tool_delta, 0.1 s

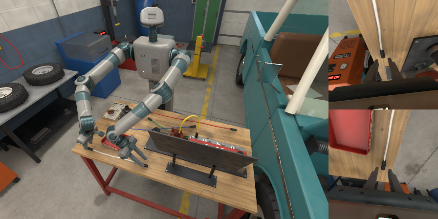R -498 863 608, -32 94 11, -31 0 -95, 36. L -124 862 491, 57 80 -18, 29 0 96, 36. Base. Camera 915, 0 67 74, 100 0 0

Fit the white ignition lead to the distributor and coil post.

R499500502 L501501500500500500500 B500500500
